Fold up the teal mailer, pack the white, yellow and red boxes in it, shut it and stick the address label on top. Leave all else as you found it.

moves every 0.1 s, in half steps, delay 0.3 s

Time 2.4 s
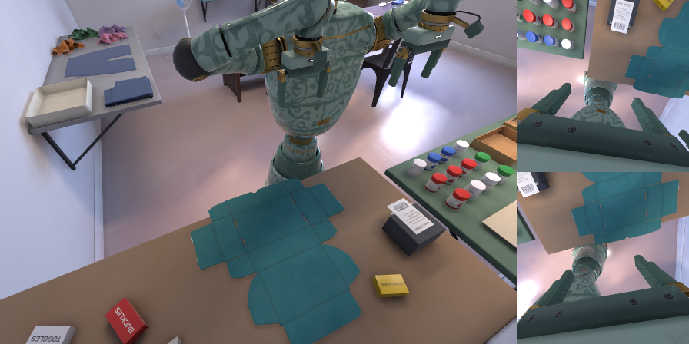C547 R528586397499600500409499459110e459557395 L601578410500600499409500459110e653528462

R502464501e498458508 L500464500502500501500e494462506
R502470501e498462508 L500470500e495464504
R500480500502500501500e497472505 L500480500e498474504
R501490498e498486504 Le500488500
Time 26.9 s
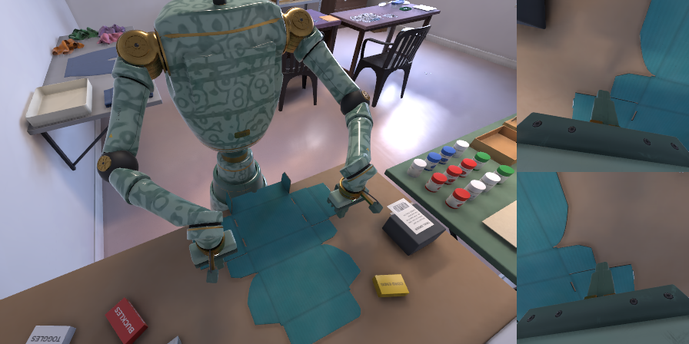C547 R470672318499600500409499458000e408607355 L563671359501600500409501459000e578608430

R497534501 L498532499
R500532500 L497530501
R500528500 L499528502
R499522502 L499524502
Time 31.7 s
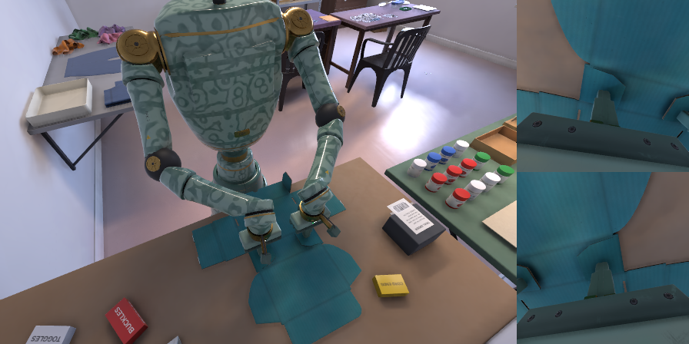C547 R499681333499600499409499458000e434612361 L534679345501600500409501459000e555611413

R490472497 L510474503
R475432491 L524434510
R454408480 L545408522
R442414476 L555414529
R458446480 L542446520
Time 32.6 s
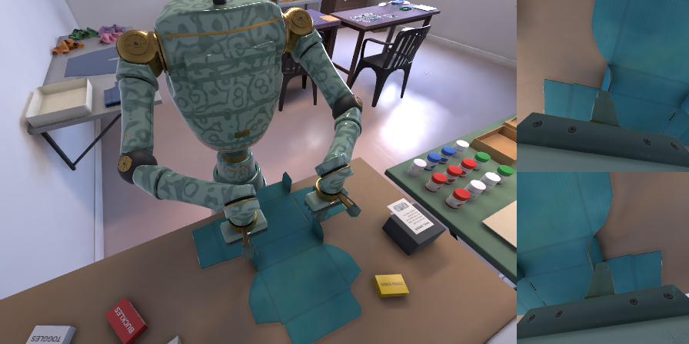C547 R489664328500600500409500458000e421607354 L544662350500600499409500459000e569606419

hold
hold
R488498523 L494498503500510500540
R478496547 L487496507500520500540
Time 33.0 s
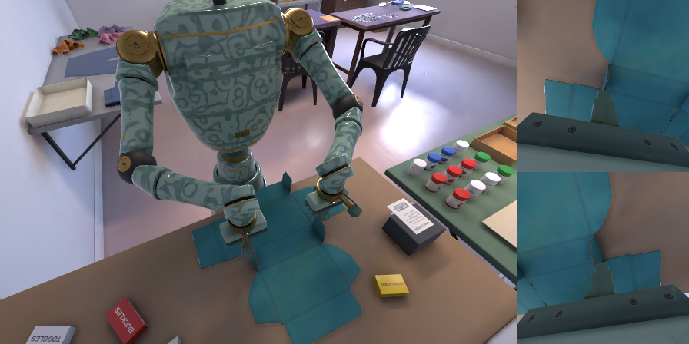C547 R489663328500600500409500458000e421606354 L544662350500600500409500459000e569606419

R467496571 L480494512500528500540
R462496589e446516512 L475494514500536500538
R458494597e447514515 L472494515500540500500
R456496597501498503500e450508514 L472496515500538500500
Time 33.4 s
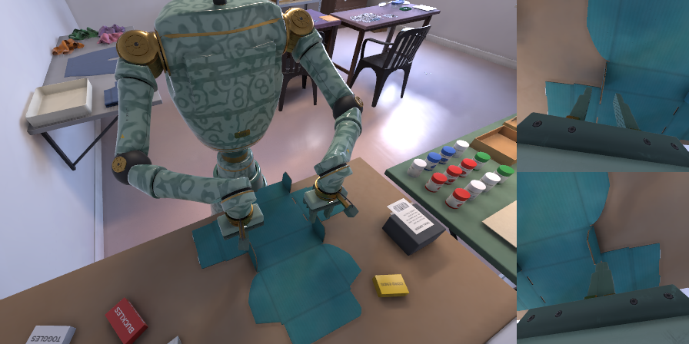C547 R486663334500600500409500458000e417607355 L542661351500600500405500468052e569606419

R456496597e455504512 L472496515500538500500
R456496597e459506513 L472498515502540501500
R458496597 L472502515502540501500
R458498597 L470504514500538500500
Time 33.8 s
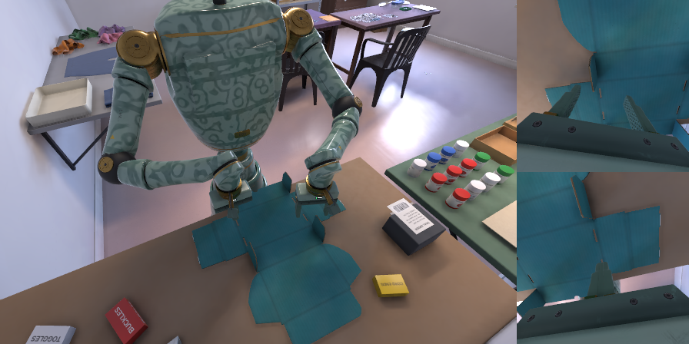C547 R478661354500600499409500458000e406609357 L536660354501600499400501496078e569607420

R456502597 L470504514500538500500
R456512592 L471508516502540501500
R465540570 L468512517502540501500
R479568543 L469514515500538500500
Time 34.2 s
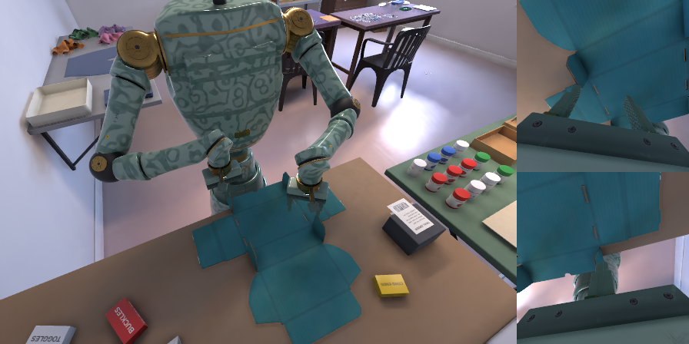C547 R469661375500600499409500458000e398611360 L530660357501600499403501525078e568608420

R490572519e484536543 L469516515499538502500
R497558505 L468520517499538502500
R499534502 L468526517500540500500
R500510500 L470528514500540500500
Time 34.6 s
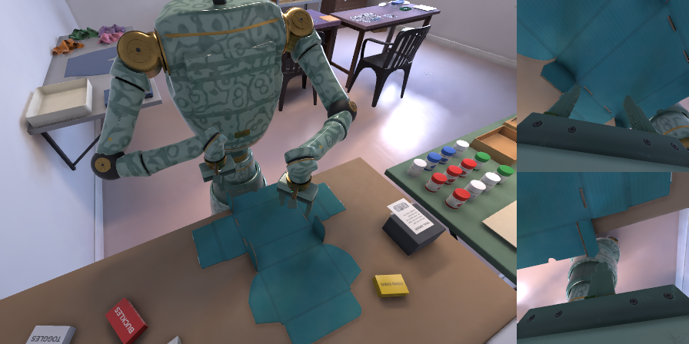C547 R463671388500600500409500458000e393616367 L524663360500600499415501553078e566610420

L472534515502538501500
L477538513500538500500
L481546510500538500500
L486554509500536500500
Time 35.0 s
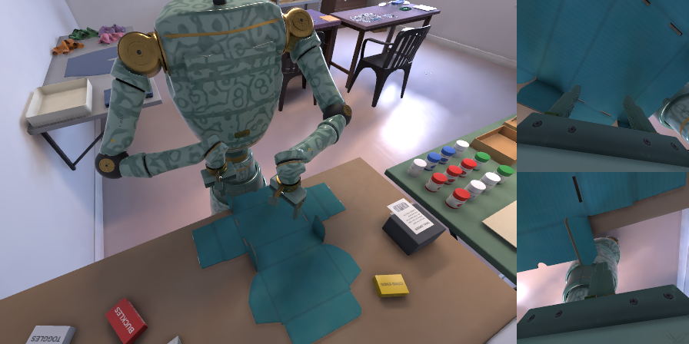C547 R463677388500600500410500457000e392619371 L517669364500600499434500575078e563614421

L495546504500522500500
L499532502
L500516500
L499514502
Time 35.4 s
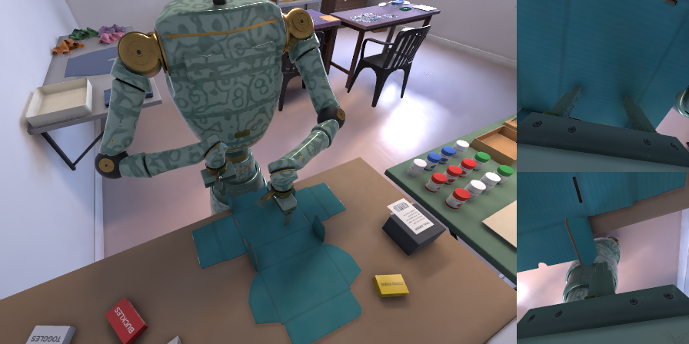C547 R463677388500600500410500457000e391619371 L514680366500600500457500590078e559618423

hold
hold
R512500499 L499518502
R521498500 L499520502
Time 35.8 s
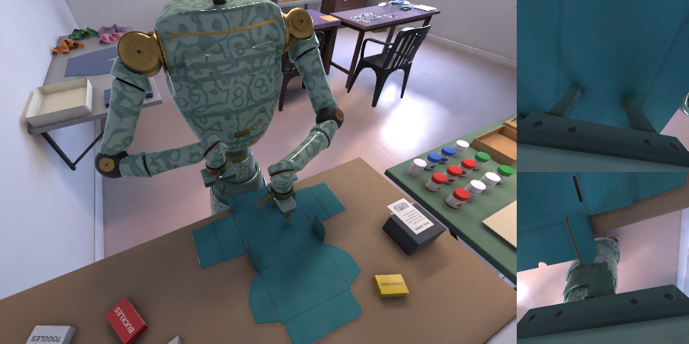C547 R463677388500600500410500457000e391619371 L514681365500600499458501591077e558619423

R520498492
R513496484
R510486481
R508472480
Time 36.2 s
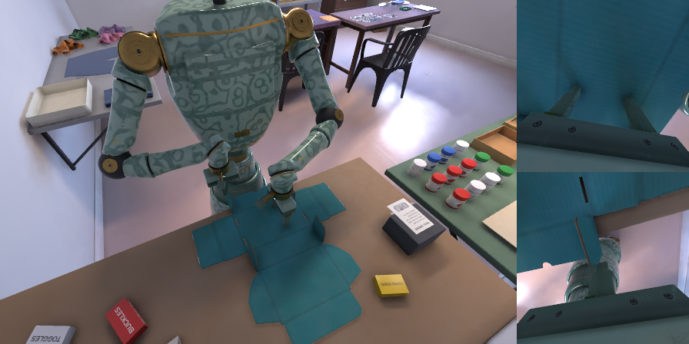C547 R465676388500600500410500457000e394620371 L514681365500600499458501591077e558619423

R512466473
R514468465
R517474459
R520478454
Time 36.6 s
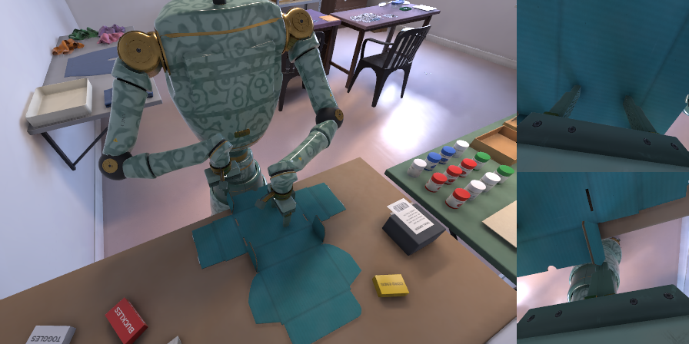C547 R467672385500600501410500457000e396619369 L514681365500600499458501591077e558619423

R521484452
R520490449
R521498448
R521506448
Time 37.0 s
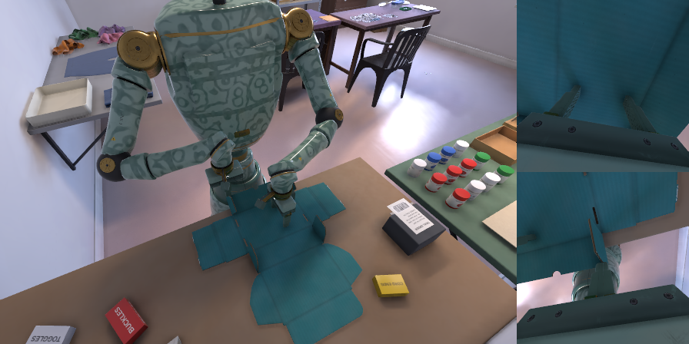C547 R470667379500600501410500457000e399615364 L513681365500600499458501591077e558619423

R519516451
R517522455
R517522459
R513518466
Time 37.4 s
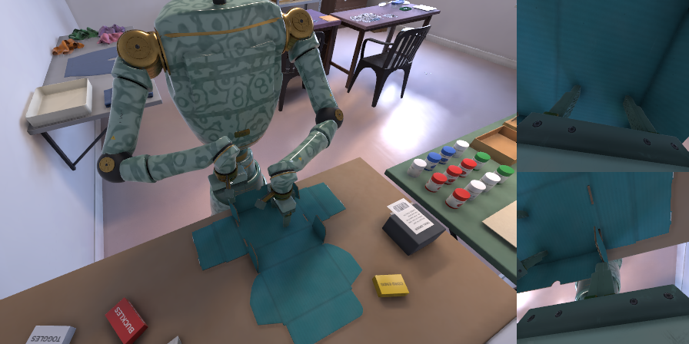C547 R475665369500600500410500457000e402613361 L513681365500600499458501591077e558619423

R507512479
hold
hold
R503488486498500499500
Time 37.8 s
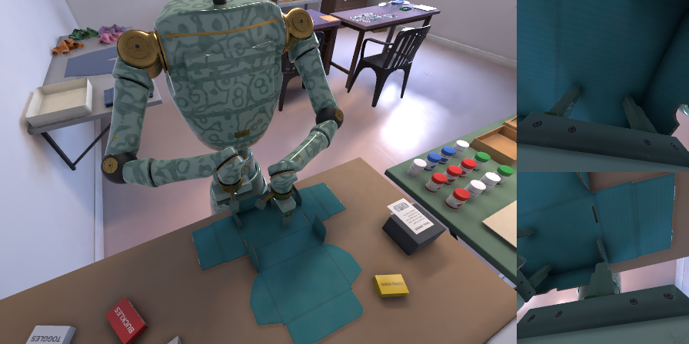C547 R478667362499600500410499457000e405612360 L513681365500600499458501591077e558619423

R507470474496498498500e505488491
R520470449495498497500e515488490
R533480425493500496500
R542490411493500496500
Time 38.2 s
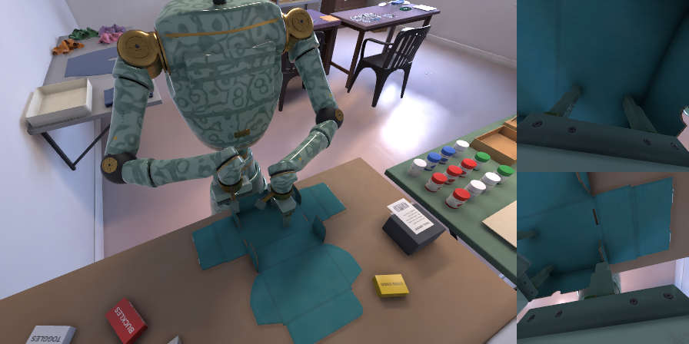C547 R478664360499600500410499457000e405612359 L513681365500600499458501591077e558619423

R543496405491500495500
R542498407491500495500
R542498407491500495500
R542500407491500495500
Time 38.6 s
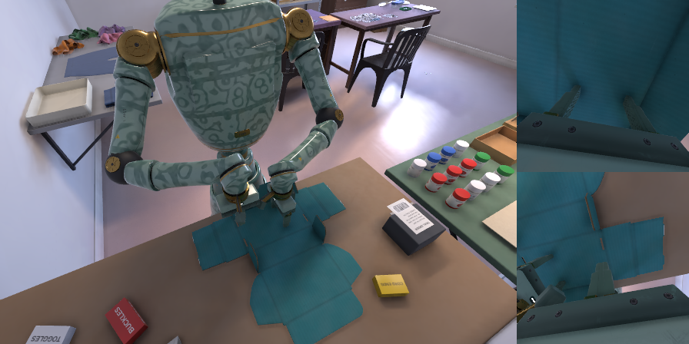C547 R485661345501600496410499457000e411609356 L513681365500600499458501591077e558619423

R542502407489500494500
R538520416491500495500
R532542431494500494500
R519568460
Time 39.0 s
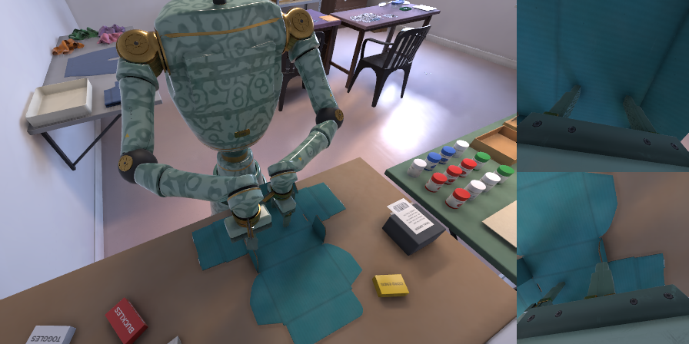C547 R494661325504599490410499457000e421606354 L513681365500600499458501591077e558619423

R504582488495500497500
R492556511
R489518521
R489488521496500498500
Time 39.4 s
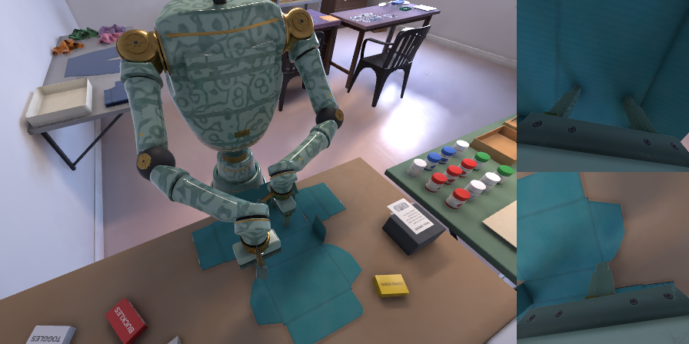C547 R499671314506599487410500457000e433606356 L513681365500600499458501591077e558619423

R489476521496500498500
R487474525494500499500
R484474530492500498500
R482478538493500496500
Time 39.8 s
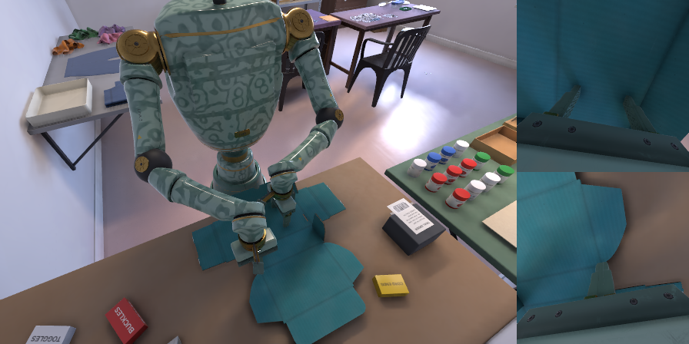C547 R497673317508598484410500457000e429609357 L513681365500600499458501591077e558619423

R479484543493500496500
R477490544491498495500
R476498546491498495500
R476504546490500497500
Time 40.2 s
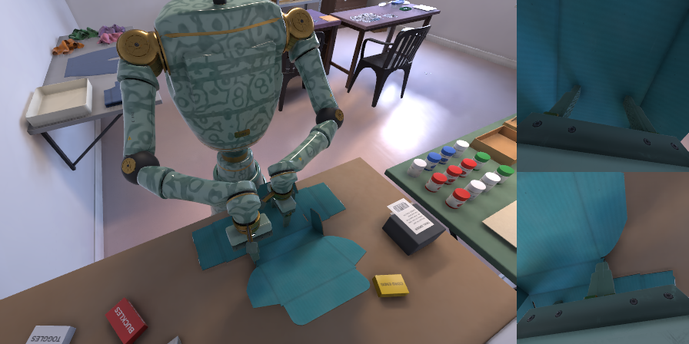C547 R495666323511596476410500457000e420611357 L513681365500600499458501591077e558619423

R477510549490500497500
R478518545490500497500
R478522542490500497500
R479522539495500497500
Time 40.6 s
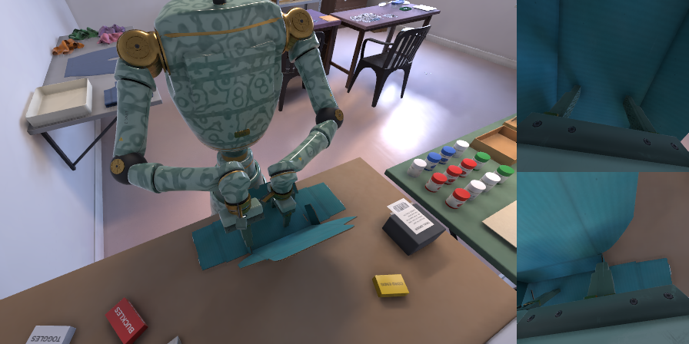C547 R491663332516593467410500457000e410613360 L513681365500600499458501591077e558619423

R482518534496500498500
R485516528
R488520523
R492522516
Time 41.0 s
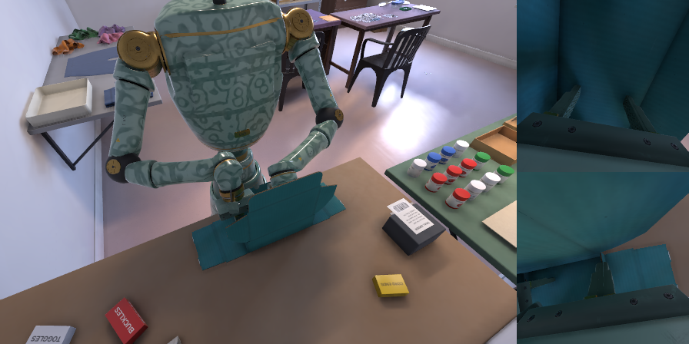C547 R486666340519590460410500457000e403617364 L513681365500600499458501591077e558619423

hold
hold
hold
L501500503500500500485
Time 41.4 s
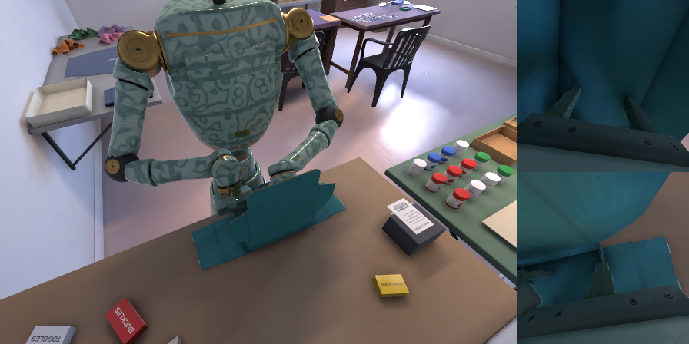C547 R485667344520589459410500457000e401618366 L513681365500600499458501591077e558619423

L500478504
L500446513
L499426527
L501430546
L502442560e539486521
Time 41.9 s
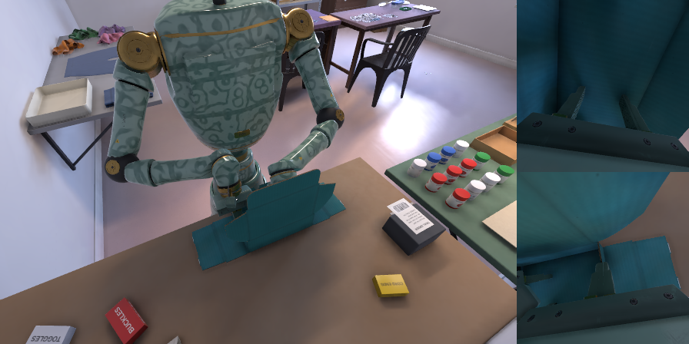C547 R485667344519589459410500457000e401619367 L513679366500600499458501591062e559618423

L514452568e544488528
L529462570503498499500e551484536
L551478561
L564494545
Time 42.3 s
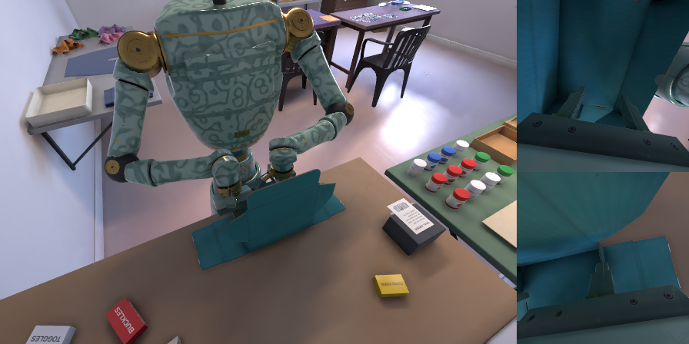C547 R485667344519589459410500457000e401618367 L514665375500600498458501591062e567615426

L549508519
L525514491
L516512474
L516506470
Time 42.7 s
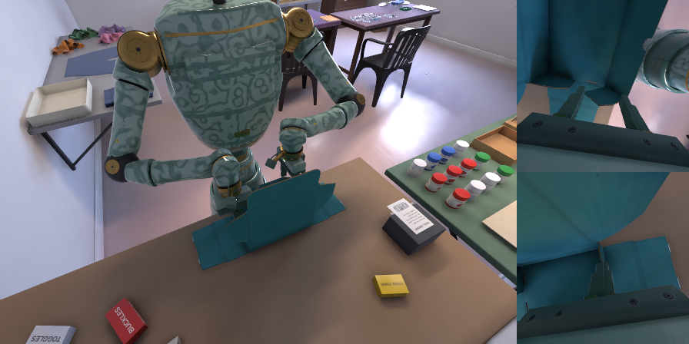C547 R485667344519589459410500457000e401618367 L523660388500600499457501590062e579611436

L519506465
L520510463
L518514462
L519518465
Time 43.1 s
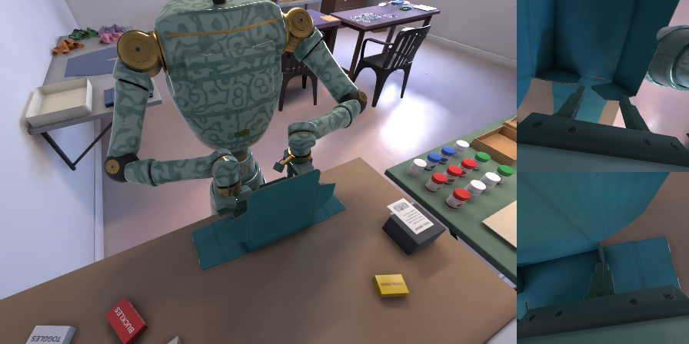C547 R485667344520589459410500457000e401618367 L528661384500600500457500590063e579611436

L516520470
L513522475
L508520484
L504516493
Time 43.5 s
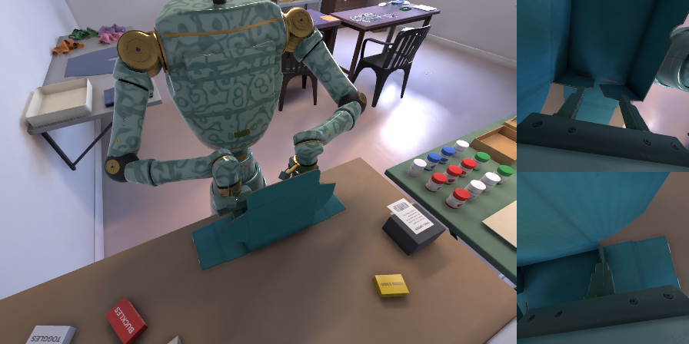C547 R485667344519589459410500457000e401618367 L531663376500600500457499590062e577611433

hold
L501514498
hold
hold
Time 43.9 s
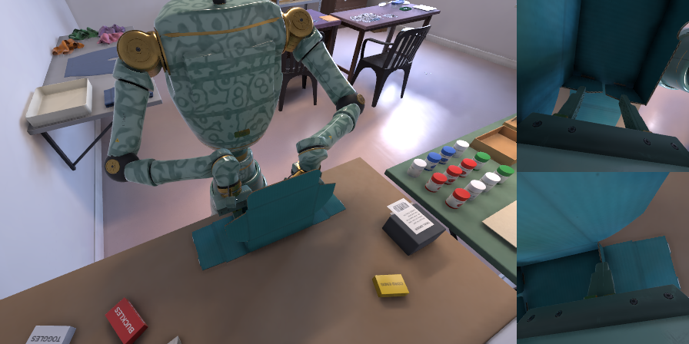C547 R485667344519589459410500457000e401618367 L533665373500600500457500590061e576611432

R489494499509500505500e498488487
R478480495514500507500
R454476480519500508500
R430486470523500512500
R417496465525500513500
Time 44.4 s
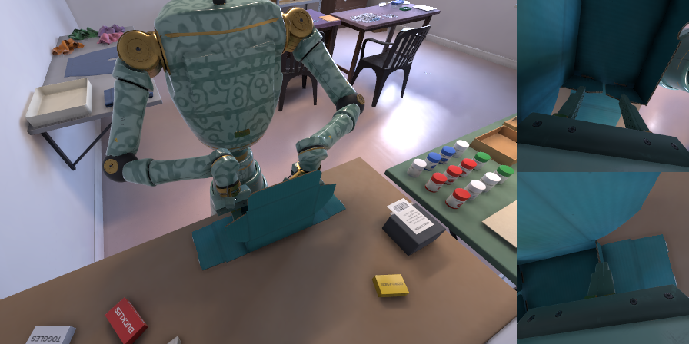C547 R483666344518591462410500457000e400617366 L533665372500600499457501590062e576611432

R413504463524500510500
R413508463524500510500
R415512464523500512500
R421526465521500511500
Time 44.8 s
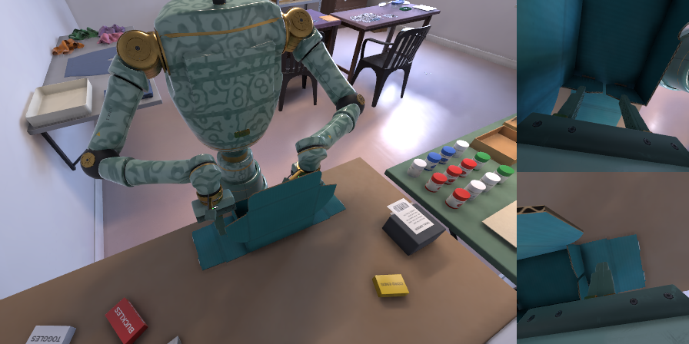C547 R468663338510597477410500457000e392610362 L533665372500600499457501590062e576611432

R430542470519500510500
R449564477514500507500
R467578485509500505500
R486564493505500503500
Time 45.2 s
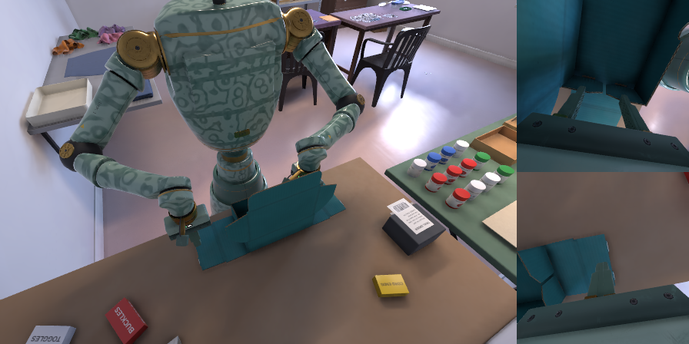C547 R450668331503600493410500457000e382604362 L533665372500600499457501590062e576611432

R497540496
R501526498
R503520499
R503512499
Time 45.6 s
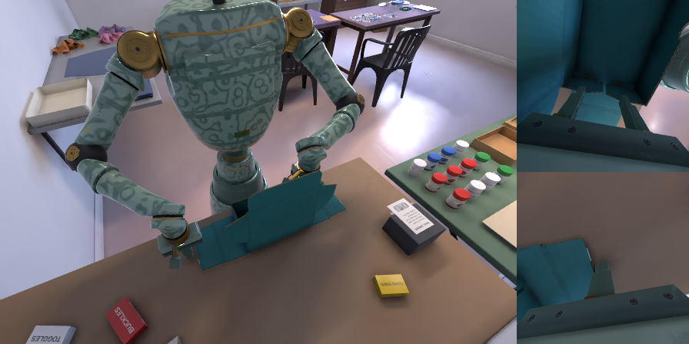C547 R444681329500600501410500456000e383607364 L533665372500600499457501590062e576611432

hold
hold
R512504504
R520500508
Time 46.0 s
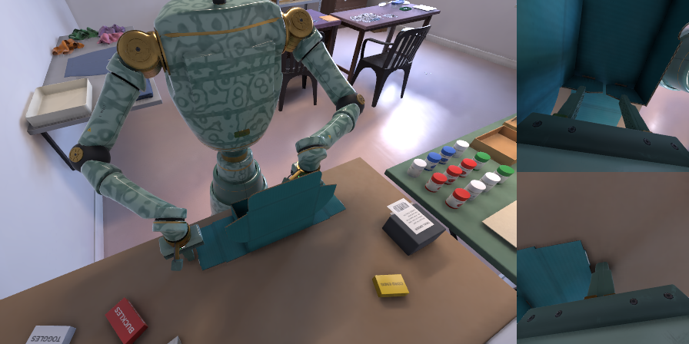C547 R444684329500600500410500456000e384608365 L533665372500600498457502590062e576611432

R522500509
R515498506
R510482503502500492500
R512466504506500485500
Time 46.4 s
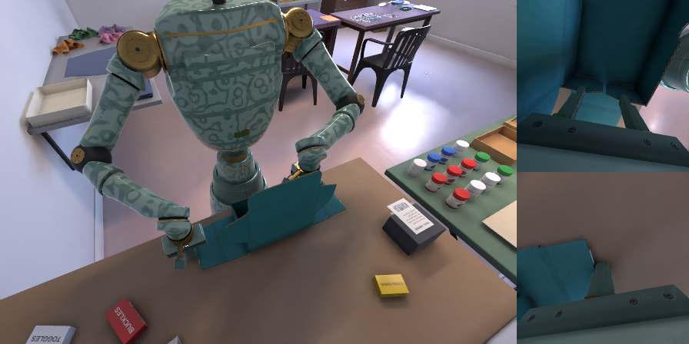C547 R446684330499600500410500456000e385609364 L533665372500600499457501590062e576611432

R519454508509500478500
R526450511513500475500
R535454516515500472500
R543464518514498469500
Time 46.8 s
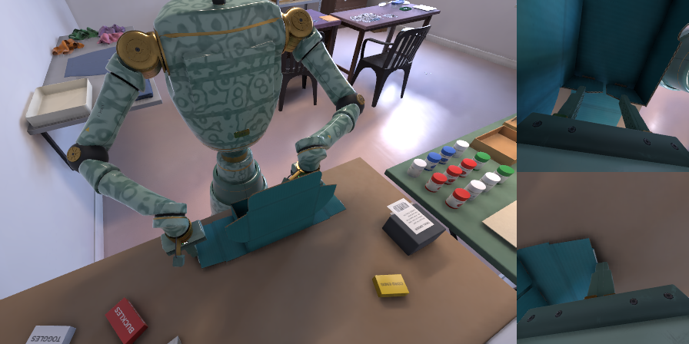C547 R447679331506600502410506457000e383607364 L533665372500600499457502590062e576611432

R550482522514498469500
R551496523512500473500
R555506524510500481500
R551514523507500488500
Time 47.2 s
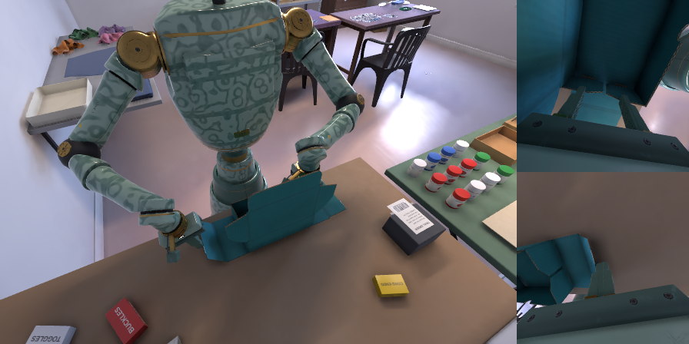C547 R452671333523597511413525458000e379604365 L533665372500600498457502590062e576611432

R529532513
R505544503
R502522501
R511492506
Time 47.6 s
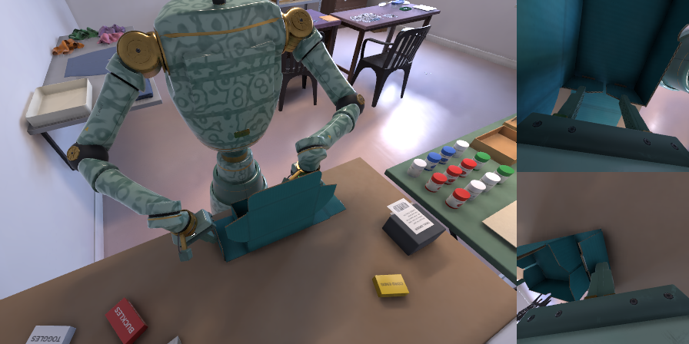C547 R464672339538591518418541461000e382608366 L533665372500600498457501590062e576611432

R519470510
R525464513
R529466513
R533472515
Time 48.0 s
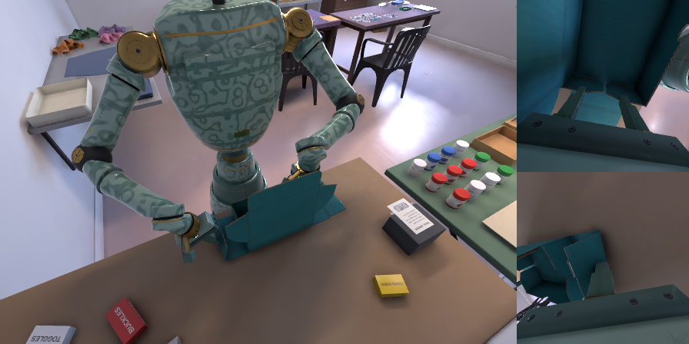C547 R465674339538591518418542461000e383610367 L533665372500600499457501590062e576611432

R533476515
R531480514
R519490510
R509496505
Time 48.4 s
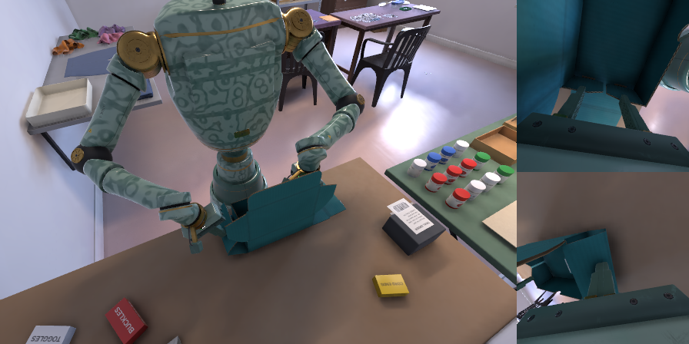C547 R471668342537591518418541461000e385609365 L533665372500600498457501590062e576611432

hold
hold
R500502500501500498540
R500502500501500498540
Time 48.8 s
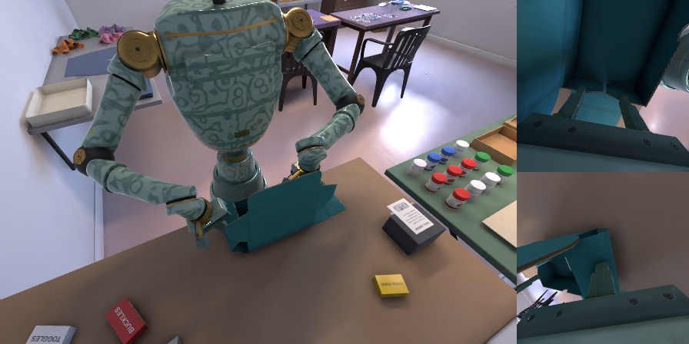C547 R474665343538591517418541461000e387609363 L533665372500600498457501590062e576611432

R500500500502498501540
R502500501501498503528
hold
R501502498500500500500
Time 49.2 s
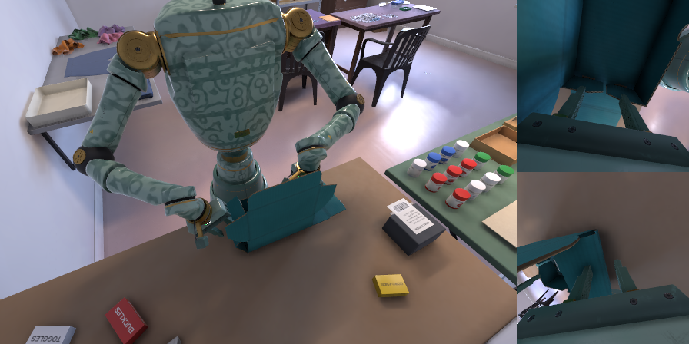C547 R474665344538591518418542461055e387609364 L533665372500600498457501590062e576611432

R501502498501500498500
R501506498506500489500
R504510500508500481500
R519508508
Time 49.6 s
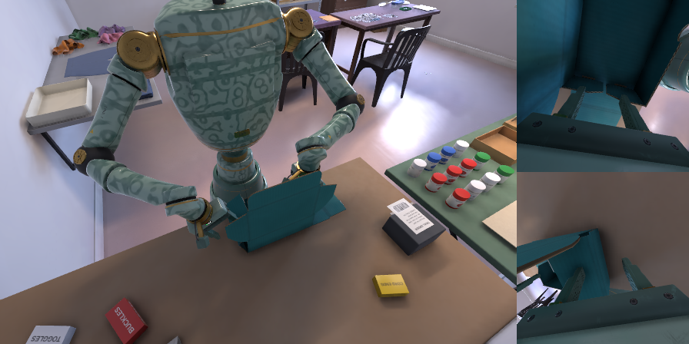C547 R474665344538591518418542460068e387609363 L533665372500600498457501590062e576611432

R537504515499500502500
R546500520497500510500
R543500521494502511500
R543502521491504509500
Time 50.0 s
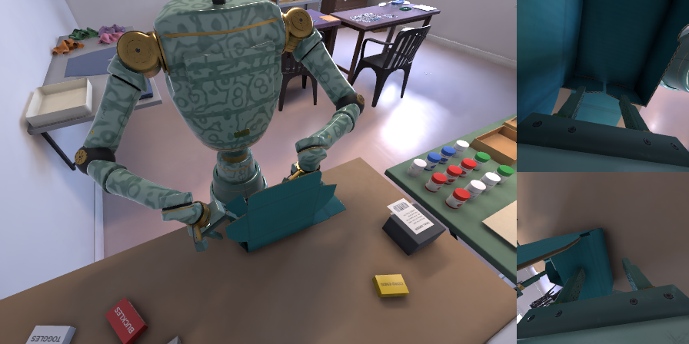C547 R477667345546586522422551462068e386611366 L533665372500600499457501590062e576611432

R542506520485506508500
R526516511476508508500
R507524504468510510500
R493528496464510513500
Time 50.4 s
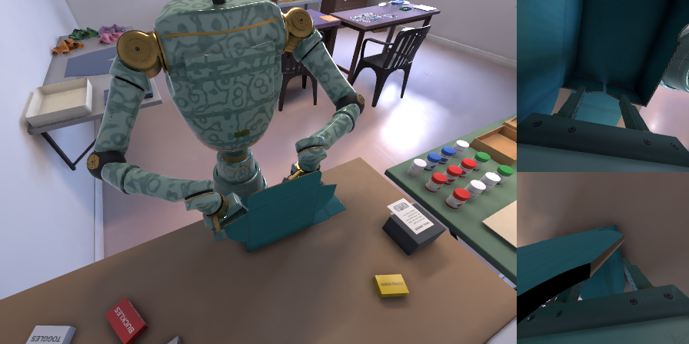C547 R486667349540590516418543461068e394613363 L533665372500600499457501590062e576611432

R488528493464508513500e504524522
R484528492464506513500
R482526491463506514500
R482524491464504513500
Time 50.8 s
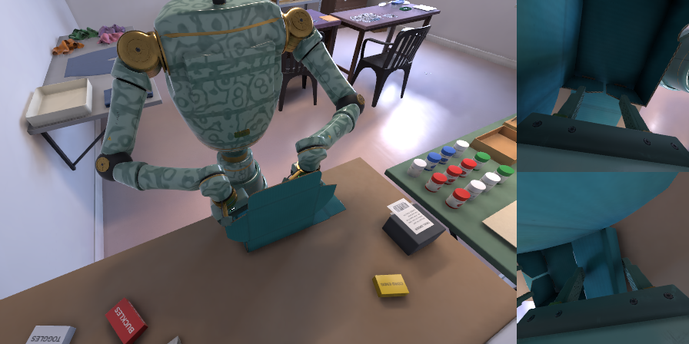C547 R487671350533594491413527458068e397616366 L533665372500600498457501590062e576611432

R486522493465504511500
R489516492469502506500
R494508494476500503500
hold
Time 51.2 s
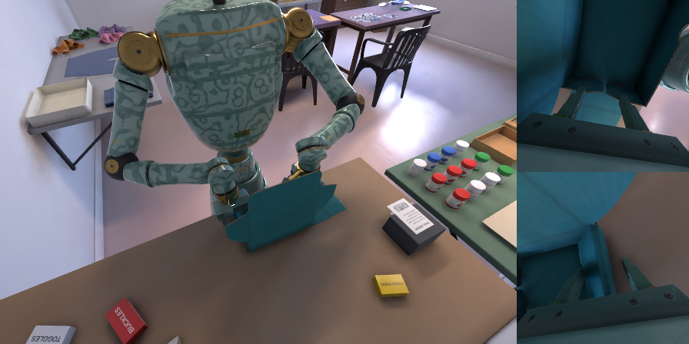C547 R484676348525590465410508457068e397621371 L533665372500600498457501590062e576612432

R498504499
hold
hold
hold
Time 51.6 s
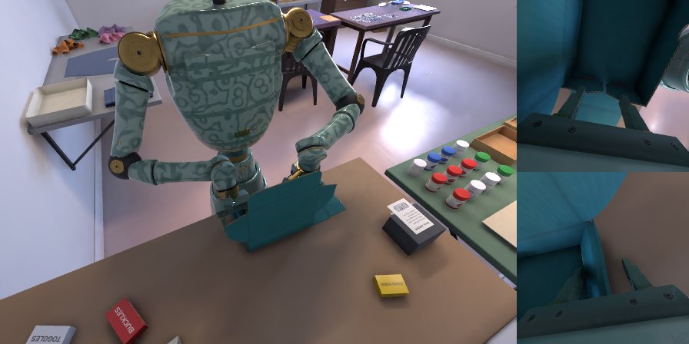C547 R483677348523585452410500457068e397624374 L533665372500600498457501590062e576612432

R501502498499500502460
R501500498499500502460
R499500497500500500460
R494500494499502502480
R496502495
